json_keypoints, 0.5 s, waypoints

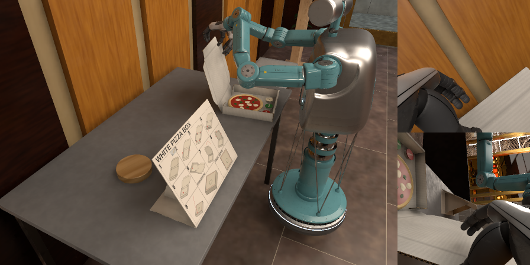R 636 -113 245, 40 55 -73, -59 76 25, 72, tips 15 3 125, 21 90 126, 4 90 125. L 629 63 367, 28 -22 -93, -96 2 -30, 44, tips 15 -17 124, 21 -76 126, 4 -77 126. Base. Camera 86 1453 885, 34 -73 -59, -91 -40 -2
{"right": {"points": [587.6, -179.3, 332.5, 663.0, -148.4, 233.0, 608.4, -78.0, 256.2], "thumb": [15.1, 3.2, 124.5], "index": [20.7, 90.2, 125.9], "middle": [4.0, 90.3, 125.5]}, "left": {"points": [594.8, 90.3, 478.4, 598.1, 64.0, 357.0, 659.5, 62.8, 376.0], "thumb": [14.6, -17.4, 124.3], "index": [21.2, -76.5, 125.6], "middle": [3.8, -76.9, 125.5]}, "base": [0.0, 0.0, 0.000]}

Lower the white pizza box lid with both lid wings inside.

{"right": {"points": [587.5, -179.3, 332.6, 662.8, -148.3, 233.1, 608.2, -77.9, 256.4], "thumb": [15.7, 3.7, 124.0], "index": [20.7, 89.7, 125.9], "middle": [4.0, 90.5, 125.5]}, "left": {"points": [608.2, 103.4, 485.1, 611.7, 72.7, 364.5, 675.3, 77.8, 383.3], "thumb": [15.2, -17.6, 124.3], "index": [21.2, -76.6, 125.6], "middle": [3.8, -78.1, 125.5]}}
